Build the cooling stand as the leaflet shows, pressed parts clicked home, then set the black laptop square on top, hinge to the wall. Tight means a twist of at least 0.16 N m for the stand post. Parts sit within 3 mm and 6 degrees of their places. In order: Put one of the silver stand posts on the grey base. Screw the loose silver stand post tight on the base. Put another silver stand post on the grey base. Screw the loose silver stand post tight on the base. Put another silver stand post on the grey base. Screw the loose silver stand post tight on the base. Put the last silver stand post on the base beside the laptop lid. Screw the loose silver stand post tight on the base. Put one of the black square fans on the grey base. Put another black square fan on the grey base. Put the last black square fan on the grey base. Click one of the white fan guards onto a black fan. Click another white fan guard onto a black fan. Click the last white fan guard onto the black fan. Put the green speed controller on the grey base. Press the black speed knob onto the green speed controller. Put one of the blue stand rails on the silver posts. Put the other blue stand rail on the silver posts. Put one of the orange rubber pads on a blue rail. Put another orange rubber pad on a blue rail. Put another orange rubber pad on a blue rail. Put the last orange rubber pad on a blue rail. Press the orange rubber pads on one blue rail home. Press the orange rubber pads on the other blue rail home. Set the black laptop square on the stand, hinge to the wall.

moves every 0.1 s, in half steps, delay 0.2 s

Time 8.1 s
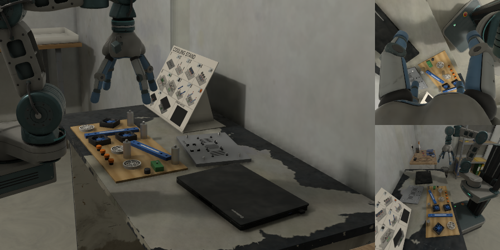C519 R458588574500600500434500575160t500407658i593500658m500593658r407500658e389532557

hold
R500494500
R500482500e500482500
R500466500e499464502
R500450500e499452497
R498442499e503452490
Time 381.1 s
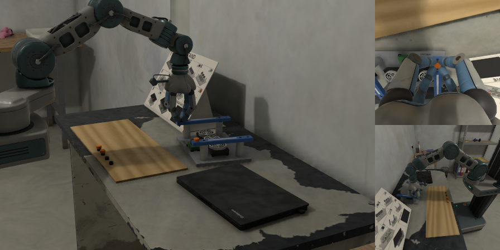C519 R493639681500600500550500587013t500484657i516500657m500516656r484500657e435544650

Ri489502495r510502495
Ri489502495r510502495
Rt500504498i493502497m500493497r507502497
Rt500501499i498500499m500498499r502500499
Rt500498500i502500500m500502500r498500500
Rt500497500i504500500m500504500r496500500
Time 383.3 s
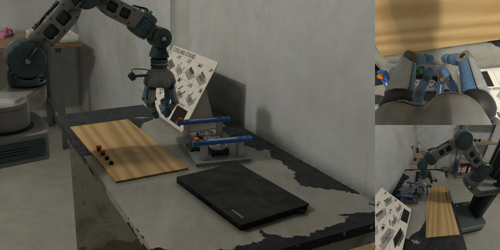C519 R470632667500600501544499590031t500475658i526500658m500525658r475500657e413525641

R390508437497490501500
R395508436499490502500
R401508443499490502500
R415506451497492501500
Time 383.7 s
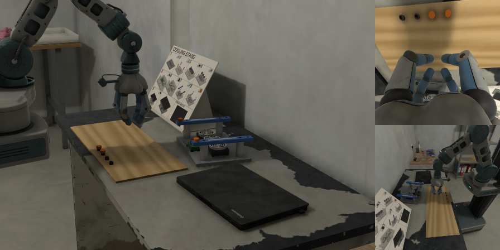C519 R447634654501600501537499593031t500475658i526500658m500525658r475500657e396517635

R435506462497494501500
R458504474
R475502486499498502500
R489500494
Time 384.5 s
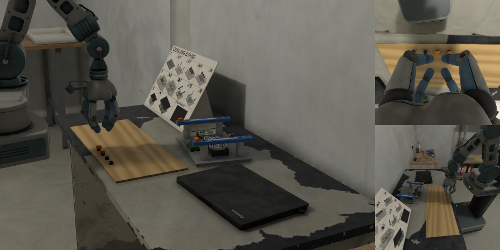C519 R428635643500600500531500595031t500475658i526500658m500525658r475500657e385513630

R500514500
R501530498
R501552498500502500500
R501568498
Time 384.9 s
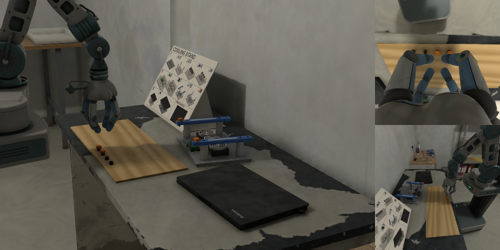C519 R428637643500600500531500595031t500475658i526500658m500525658r475500657e388515631

R500570500e551540517
R500562500e548536514
R498544499e532528511
R500526500e517516506
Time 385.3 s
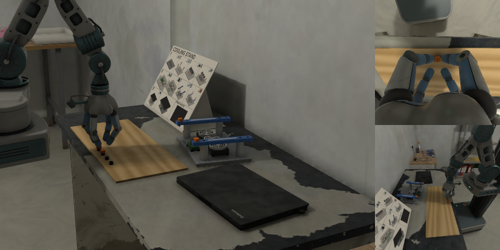C519 R428651643499600500532500595031t500475658i526500658m500525658r475500657e399522634

R498510499e508506502
R498504499
hold
hold
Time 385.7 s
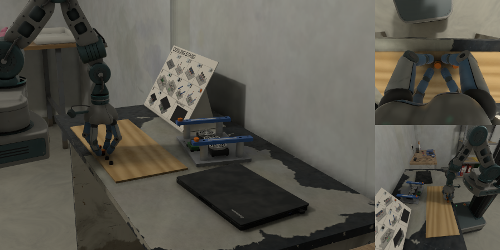C519 R428656643500600500532500595031t500475658i526500658m500525658r475500657e402524635

hold
Rt500512500i488500500m500488500r512500500
Rt500503499i495500499m500496499r504500499
Rt500506497i490500496m500490496r509500496
Rt500505500i494500500m500494500r505500500
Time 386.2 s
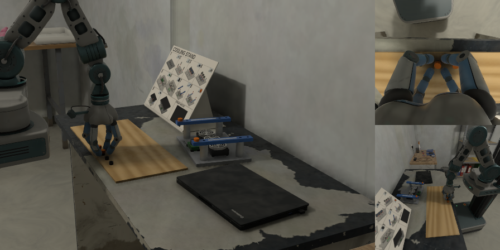C519 R428656643500600500532500595021t500480658i521500658m500521658r479500658e402524635

Rt500503501i497500501m500497501r502500501
Rt500498500i501500500m500501500r499500500
Rt500501497i494500495m500494495r505500496
Rt500505495i488500492m500488492r511500493
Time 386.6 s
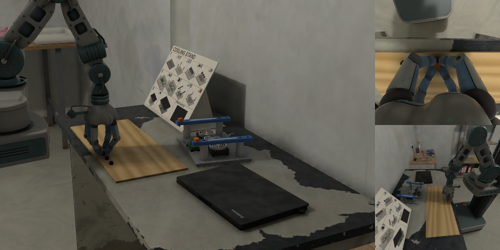C519 R428655643500600500532500595015t500483658i517500658m500517658r482500658e402524635

Rt500507496i487500493m500488493r512500494
Ri489500494
Rm500490495
hold
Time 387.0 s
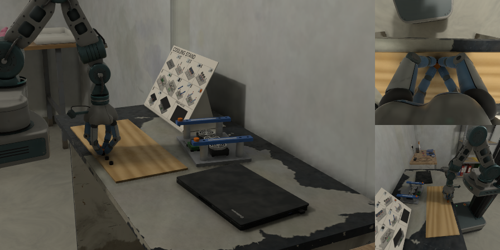C519 R428656643500600500532500595013t500483655i516500656m500515655r483500656e402524635

hold
R500476500
R504448501
R520414509500502500500
R543400518
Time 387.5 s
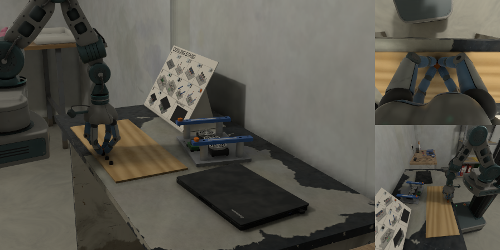C519 R428652643500600500532500595013t500483655i515500656m500515655r483500656e398521634

R582420533500506500500
R614456545499508502500
R633482551499508502500
R636490555500508500500
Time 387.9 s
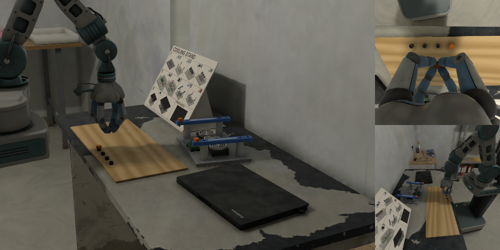C519 R440635648501600500535500594013t500483655i515500656m500515655r483500656e397517634

R634492554501510498500e592546528
R634492554501510498500e592554528
R634492554503508499500e593558524
R632492553503508499500
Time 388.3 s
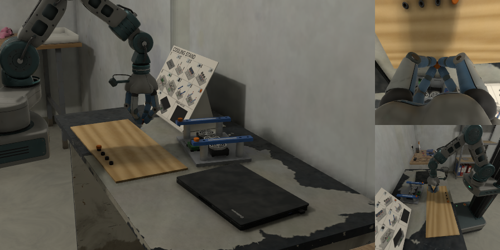C519 R468633659500600499541501591013t500483655i515500656m500515655r483500656e416526640

R630492553503508499500
R624494551501508498500
R608494543501508498500
R586496534503506499500
